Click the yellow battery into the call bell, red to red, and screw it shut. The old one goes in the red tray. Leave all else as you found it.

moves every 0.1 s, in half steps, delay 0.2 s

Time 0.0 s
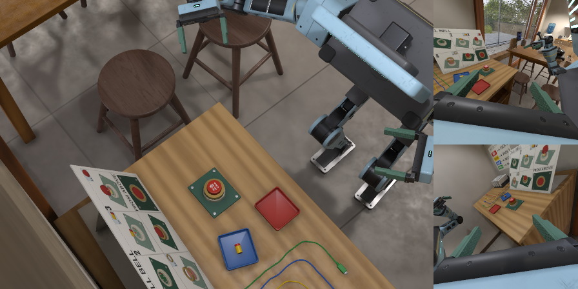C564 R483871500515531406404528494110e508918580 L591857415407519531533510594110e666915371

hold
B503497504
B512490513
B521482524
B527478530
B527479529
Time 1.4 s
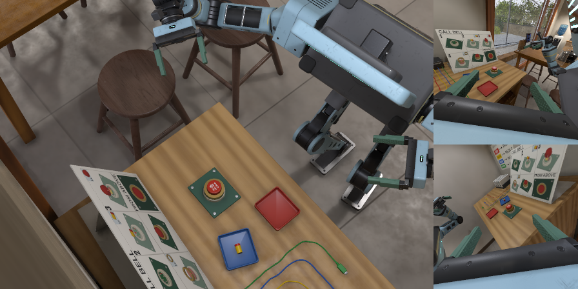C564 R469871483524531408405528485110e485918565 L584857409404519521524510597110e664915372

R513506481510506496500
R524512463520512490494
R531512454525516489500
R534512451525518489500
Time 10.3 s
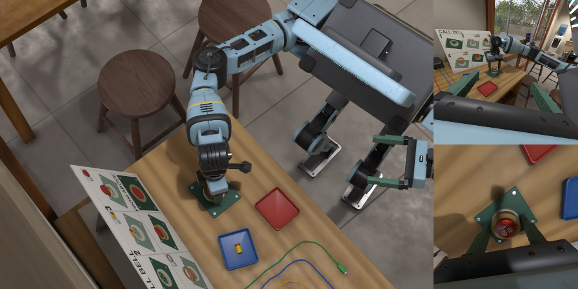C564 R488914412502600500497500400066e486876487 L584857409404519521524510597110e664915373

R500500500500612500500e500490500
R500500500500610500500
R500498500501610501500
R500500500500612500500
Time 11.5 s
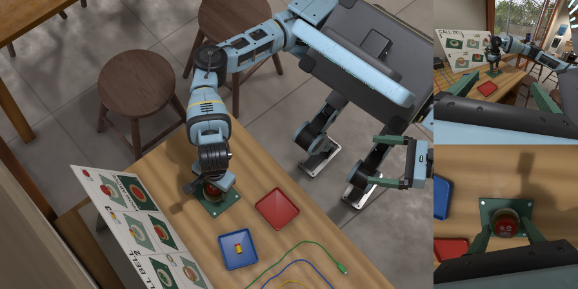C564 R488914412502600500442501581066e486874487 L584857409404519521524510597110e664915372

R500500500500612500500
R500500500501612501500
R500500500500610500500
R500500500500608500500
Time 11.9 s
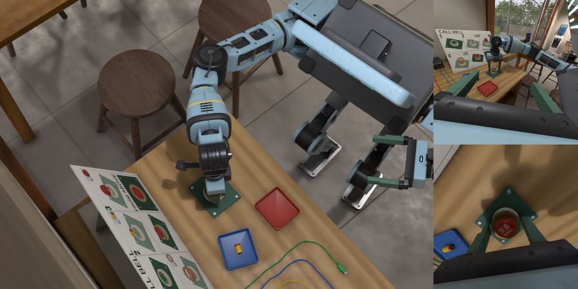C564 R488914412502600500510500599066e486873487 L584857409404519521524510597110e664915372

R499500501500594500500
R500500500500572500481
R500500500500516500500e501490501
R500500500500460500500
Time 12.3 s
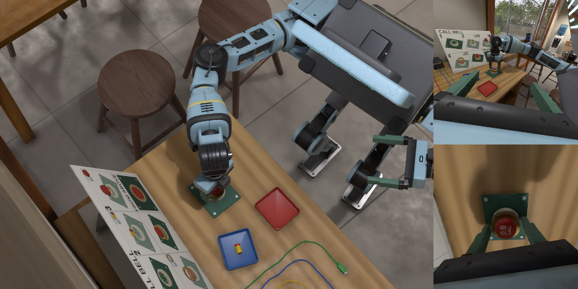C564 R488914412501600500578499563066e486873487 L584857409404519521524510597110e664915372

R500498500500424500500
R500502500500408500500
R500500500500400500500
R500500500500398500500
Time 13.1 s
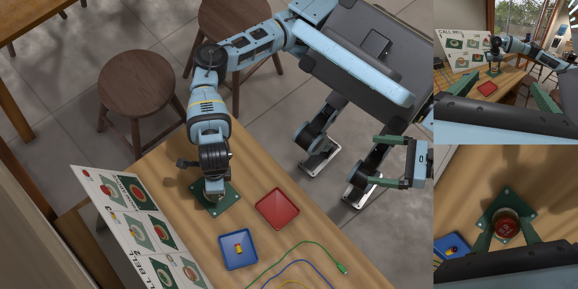C564 R488914412502600500468501595057e486873487 L584857409404519521524510597110e664915372

R500500500500398500500
R500500500500400500500
R500500500500400500500
R500500500500398500500
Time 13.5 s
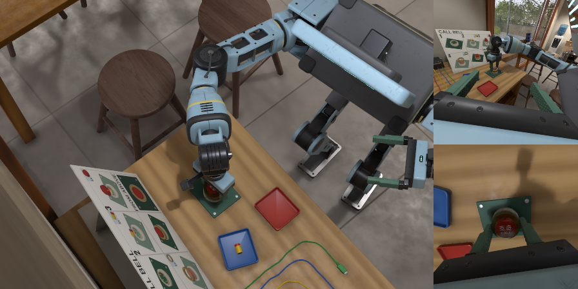C564 R488913412502600500412502547057e486874487 L584857409404519521524510597110e664915372

R500500500500398500500
R500500500500398500500
R500500500500400500500
R500500500500402500500
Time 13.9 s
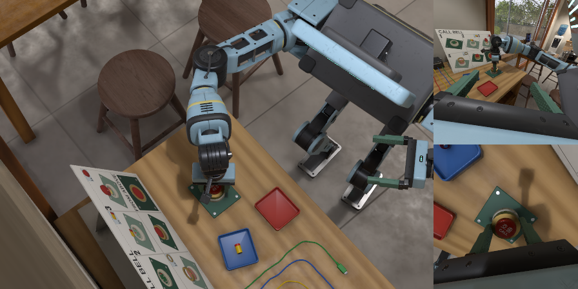C564 R488913412502600500404502474057e486875487 L584857409404519521524510597110e664915372

R500500500500414500500
R500500500500430500500
R500500500500460500500
R500500500500486500500
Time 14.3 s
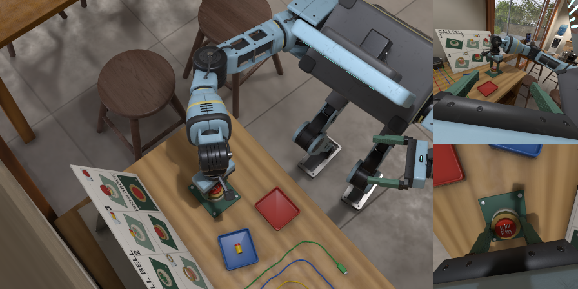C564 R488913412502600500434501425057e486876487 L584857409404519521524510597110e664915372

hold
hold
R500500500500530500510
R500500500500562500509
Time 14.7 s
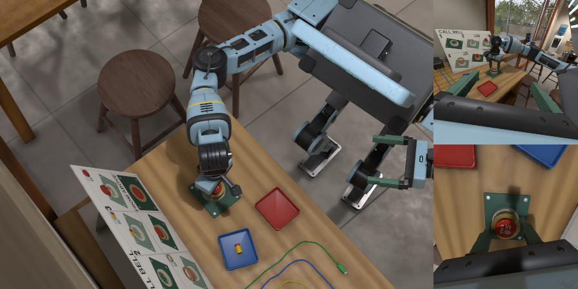C564 R488913412502600500443501418057e486876487 L584857409404519521524510597110e664915372

R500500500500586500500e500492503
R500500500500602500500
R500498500500610500500
R500498500500610500500
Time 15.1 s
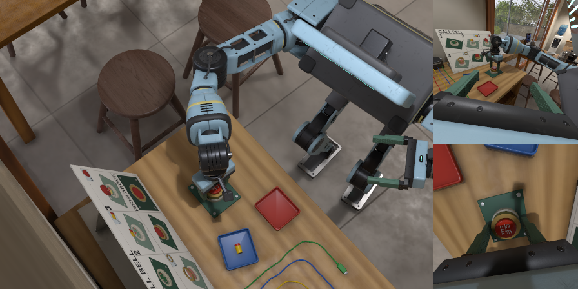C564 R488913412502600500407502464066e486875487 L584857409404519521524510597110e664915372

R500500500500610500500
R500500500500608500500
R500500500501608501500
R500500500501610501500
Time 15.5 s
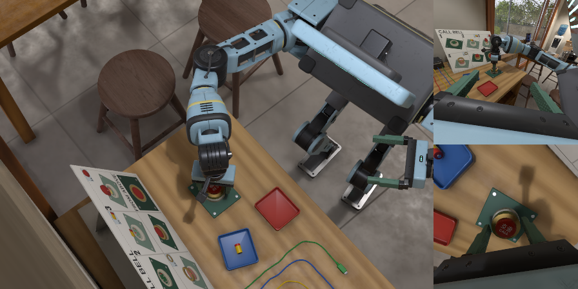C564 R488913412502600500406502534066e486874487 L584857409404519521524510597110e664915372

R500500500500610500500e500494503
R500500500500610500500
R500500500500610500500
R500500500500610500500
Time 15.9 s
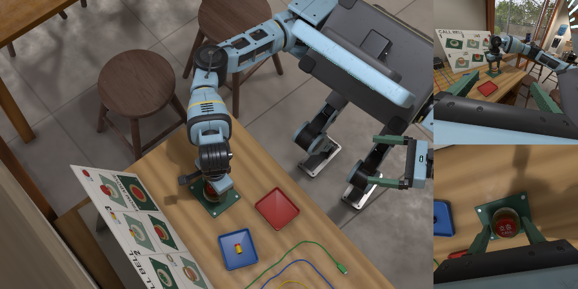C564 R488913412501600500470500595066e486873487 L584857409404519521524510597110e664915372

R500500500500610500500
R500500500500606500500
R500500500500594500500
R500500500500570500481e501488504
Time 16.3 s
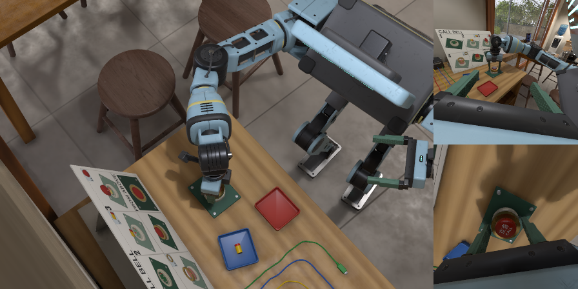C564 R488913412502600500540499592066e486873487 L584857409404519521524510597110e664915372

R500500500500514500500
R500498500500456500500
R500498500500416500500
R500498500500398500500
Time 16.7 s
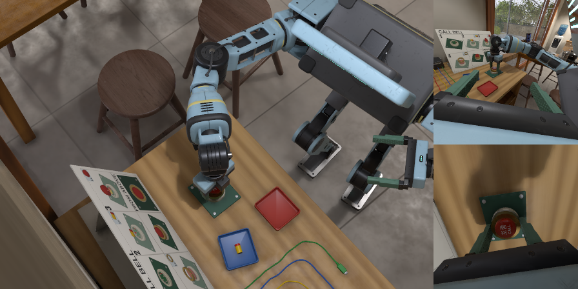C564 R488913412502600500560499580057e486872487 L584857409404519521524510597110e664915372

R500498500500392500500
R500498500500392500500
R500498500500392500500
R500498500500390500500
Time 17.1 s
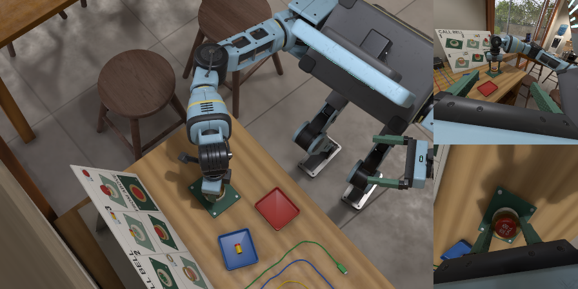C564 R488913412502600500497500600057e486873487 L584857409404519521524510597110e664915372

R500498500500390500500
R500498500500390500500
R500498500500390500500
R500498500500390500500
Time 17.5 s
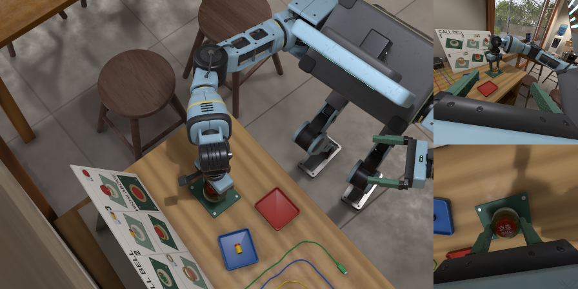C564 R488913412501600500419501558057e486874487 L584857409404519521524510597110e664915372

R500498500500392500500
R500498500500392500500
R500498500500390500500
R500496500501390499500
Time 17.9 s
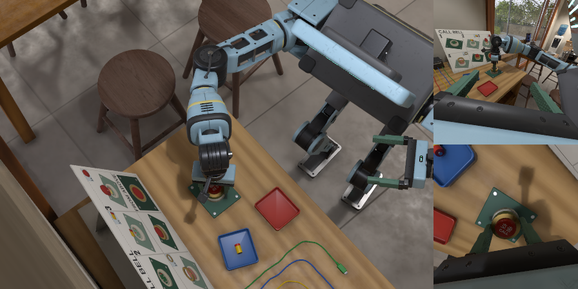C564 R488913412501600500400501491057e486875487 L584857409404519521524510597110e664915372

R500496500501392499500
R500496500500390500500
R500494500500390500500
R500494500501390499500
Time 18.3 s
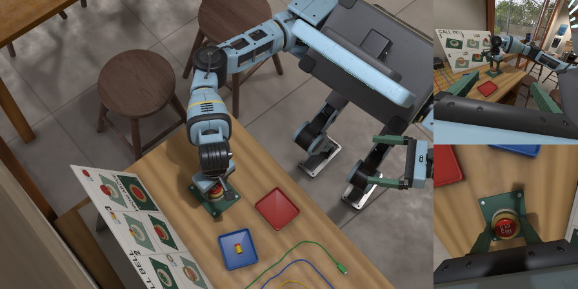C564 R488913412501600500438501422057e486875487 L584857409404519521524510597110e664915372

R500494500500392500500
R500492500500394500500
R500492500500406500500
R500496500501426501500
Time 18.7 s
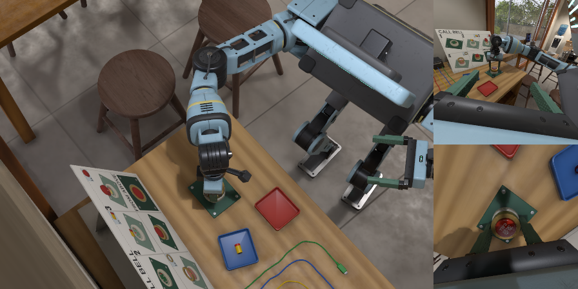C564 R488913412502600499515499401057e486876487 L584857409404519521524510597110e664915372

R500502500503458500500
hold
R501500501500498500500
hold
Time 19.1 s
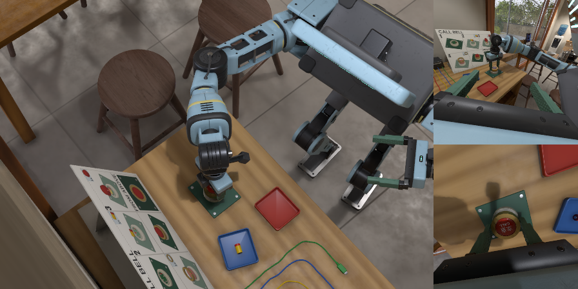C564 R488912412501600500556499417057e486876486 L584857409404519521524510597110e664915372

hold
R500478500
R501456501500506500500e507462502
R515454514500540500500e502450514
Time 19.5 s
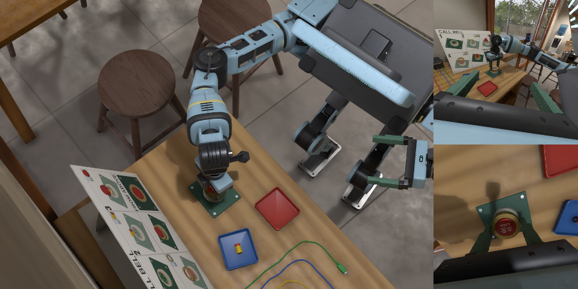C564 R488910412501600500556499417057e486875486 L584857409404519521524510597110e664915372

R529470530500576500500e490464531
R540488542500590500500e486462544
R545502548500590500500e484466549
R548504548499590499500e484476546
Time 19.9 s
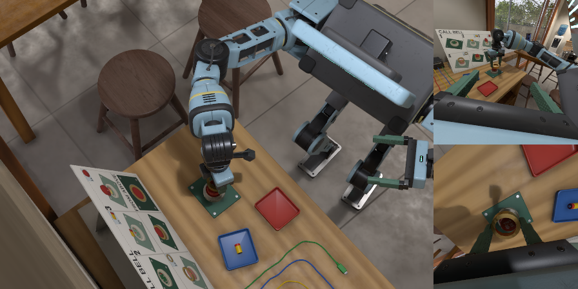C564 R494904418501600500514500401057e485866492 L584857409404519521524510597110e664915372

R548508548499592499500e485488543
R543520542499582499500e487496533
R536538535501566499500e487506528
R523550523501546499500
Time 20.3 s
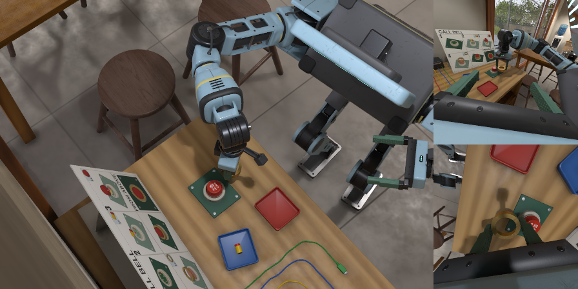C564 R503905427501600499457500410057e482862501 L584857409404519521524510597110e664915372

R509550510500524500500
R501546501500508500500
R500540500
R500526500500502500500
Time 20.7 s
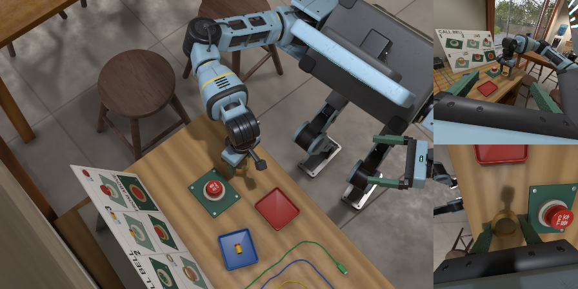C564 R507915431501600500433501426057e480866503 L584857409404519521524510597110e664915372

R500512500
hold
hold
R500500500
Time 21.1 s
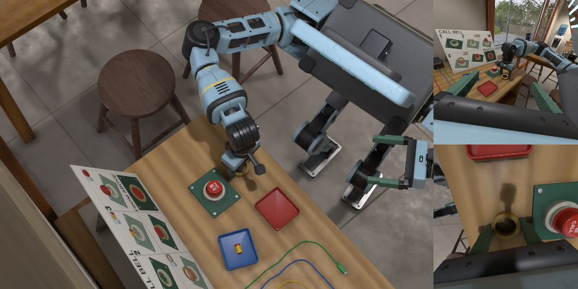C564 R507919431501600500432501426057e480867503 L584857409404519521524510597110e664915372

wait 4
R500500500500500500517
hold
hold
hold
R500490500
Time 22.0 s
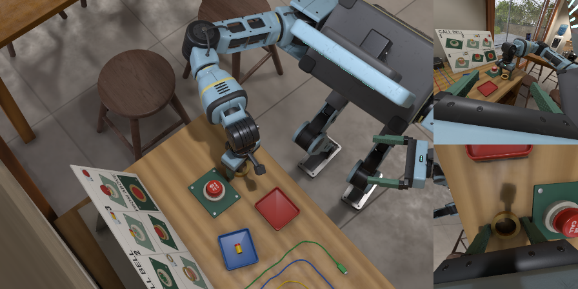C564 R507919431501600500432501426074e480867503 L584857409404519521524510597110e664915372

R500468500
R495448494494512502497
R485438484484540506500
R472444471473568508495
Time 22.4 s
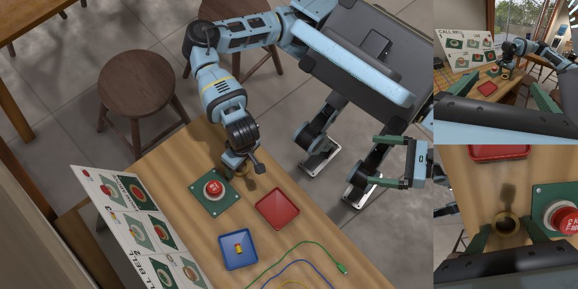C564 R507915431501600500432500427074e480865503 L584857409404519521524510597110e664915372

R460464458466584506500e503474516
R451482450460590503495
R448490447455590497500
R449498449451588493496
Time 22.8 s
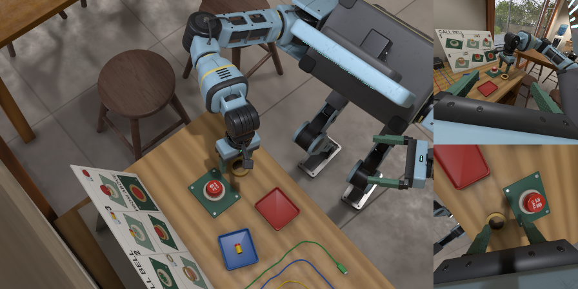C564 R498905422489597478403485481061e481860506 L584857409404519521524510597110e664915372

R452512452450582488500
R463524464458564489500
R480532480475538493500e493518507
R493530493489516496500e497510500
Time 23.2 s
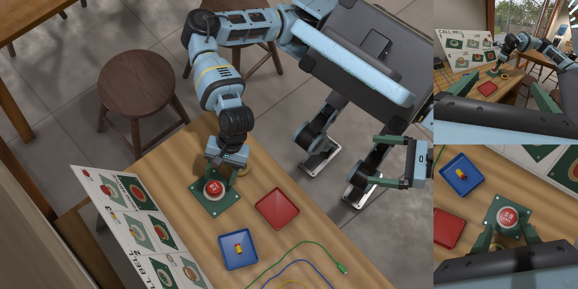C564 R489906413478589459407494538057e479864509 L584857409404519521524510597110e664915372

R500516497
R500504500499500499471
hold
hold
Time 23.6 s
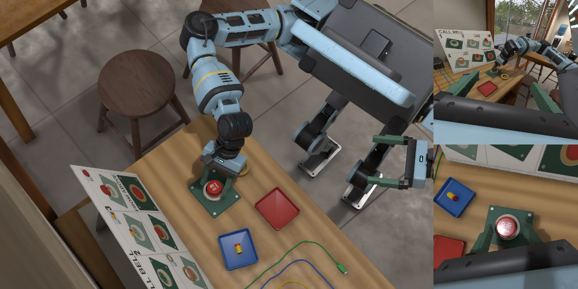C564 R488911411475586455413500548057e478865509 L584857409404519521524510597110e664915372

hold
hold
hold
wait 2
R500484500
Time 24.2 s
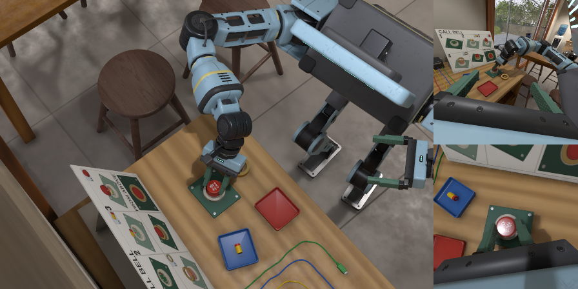C564 R488911411476586455412501548039e478865509 L584857409404519521524510597110e664915372

R497468505
R480462528
R461470556
R447484576
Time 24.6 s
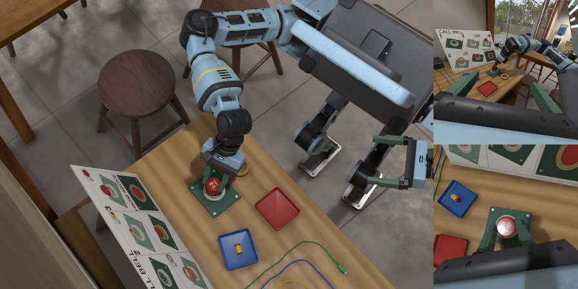C564 R485905415476586455412500548039e478864512 L584857409404519521524510597110e664915372

R441498584e486512590
R446516577e491516583
R456530562
R475544538
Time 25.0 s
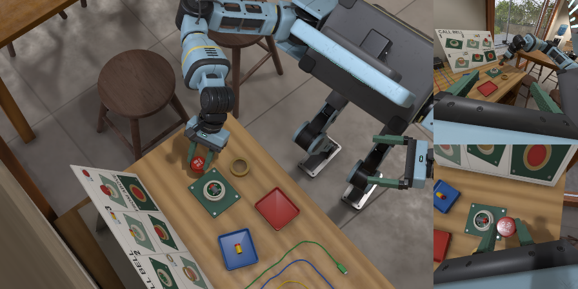C564 R474904430476586454412501548039e474866530 L584857409404519521524510597110e664915372

R489550515
R497546503
R500538500
R500522500
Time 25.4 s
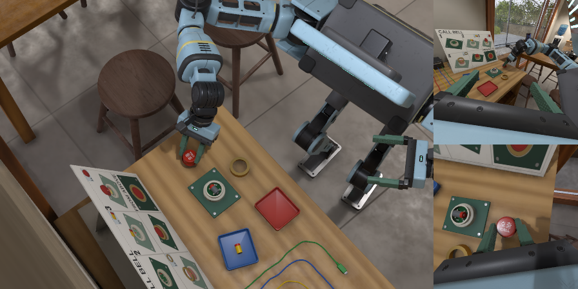C564 R471914435476586455412501548039e473872536 L584857409404519521524510597110e664915372

hold
hold
hold
R500500500500500500500
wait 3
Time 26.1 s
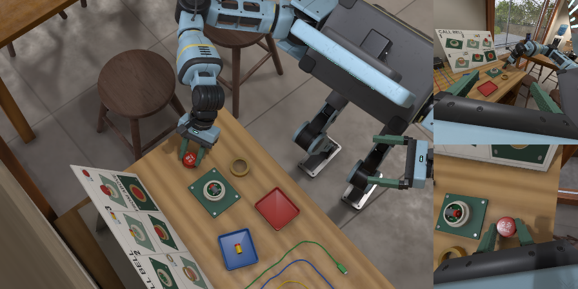C564 R471916435475586455412501548039e473873536 L584857409404519521524510597110e664915372

R500500500500500500517
hold
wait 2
R500492500
R500472500
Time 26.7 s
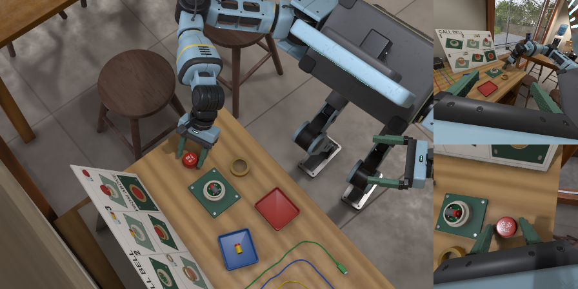C564 R471916435476586455412501548056e473873536 L584857409404519521524510597110e664915372

R503452497507494502494
R511442488521474506500
R520448472534452508486
R534470454542436508500
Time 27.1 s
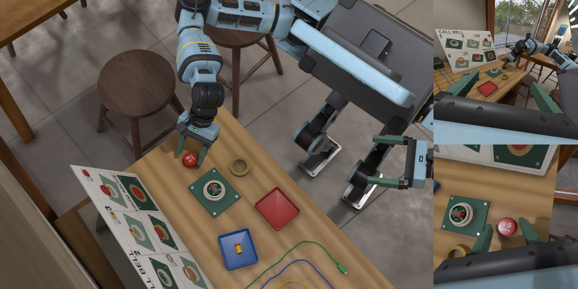C564 R471909435476587457411498545050e474869532 L584857409404519521524510597110e664915372

R543492440546426507491
R548502436545420503500e532476379
R546504438541420498492
R543506440537420494500
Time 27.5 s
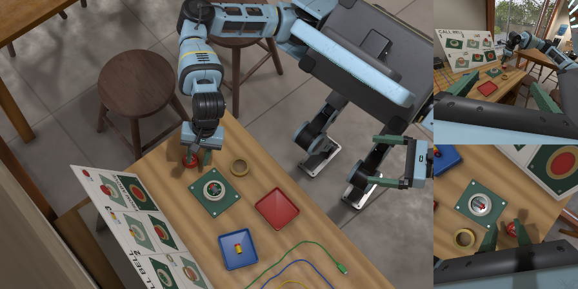C564 R480904423490597479402487485032e479862509 L584857409404519521523510597110e664914372

R539514450530430492500
R523524469519454491500
R508522488509478495500
R501514499501492499500
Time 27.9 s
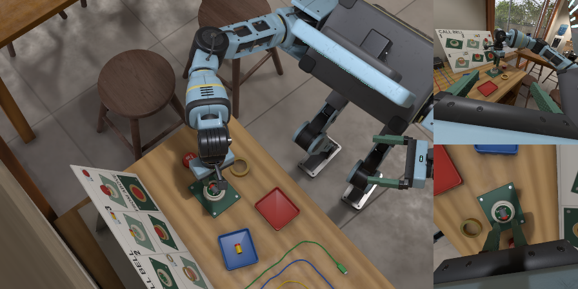C564 R488907412501600499421500439024e488864489 L584857409404519521523510597110e664915372

hold
R500500500500500500500
hold
hold
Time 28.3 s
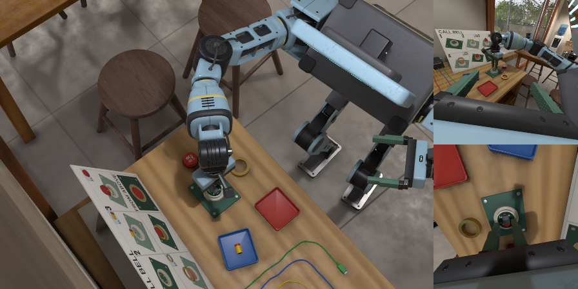C564 R488908412502600500423501436024e488865488 L584857409404519521524510597110e664915372

R500512500
R499524499
R499528499
R499524499
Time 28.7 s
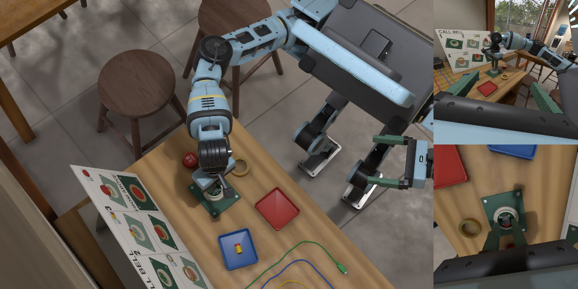C564 R488910412502600500423502436024e487866488 L584857409404519521524510597110e664915372

R500514500500500503500
hold
R500504500
hold
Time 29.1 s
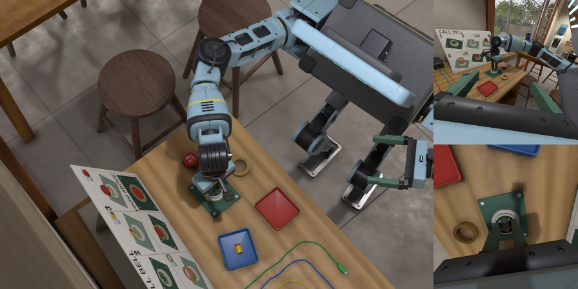C564 R488914412501600500423500436024e487867488 L584857409404519521524510597110e664915372

R500504500500500500483
hold
hold
hold
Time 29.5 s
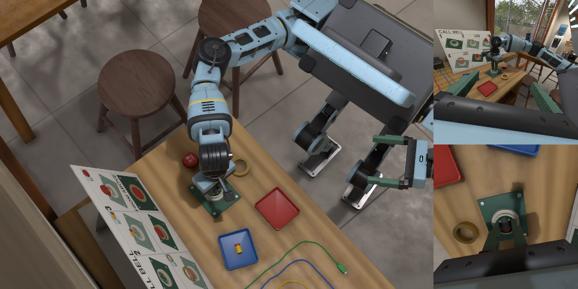C564 R488914412501600500423501436015e487867488 L584857409404519521524510597110e664915372

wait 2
R500486500
R501468499500502500500
R520454493500506500500
R545456487500510500500
